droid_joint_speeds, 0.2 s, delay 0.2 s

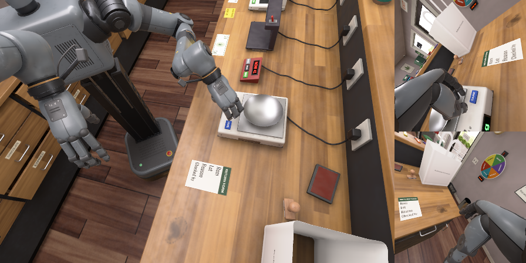R joints 99 36 -61 94 -112 97 -105, 497 89 296, 0 0 -100, 100 0 0, 96, tips 17 -13 122, 29 106 124, 6 107 125, -18 107 121. L joints -21 50 16 132 28 -73 26, 456 465 103, 8 21 -97, -98 -18 -12, 15, tips 16 -31 123, 25 -63 124, 6 -63 125, -14 -63 121. Torso joints 745. Camera 799 300 706, -47 5 -88, 35 93 -13

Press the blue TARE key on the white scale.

[0.00, 0.01, 0.00, 0.00, 0.00, 0.00, 0.00, 0.00, 0.000, 0.000, 0.000, 0.000, 0.000, 0.000, 0.000, 0.000, 0.000, 0.000, 0.000, 0.000, 0.04, 0.02, -0.18, -0.10, -0.09, 0.00, 0.04, 0.84, 0.000, 0.000, 0.000, 0.000, 0.000, 0.000, 0.000, 0.000, 0.000, 0.000, 0.000, 0.000, 0.000]
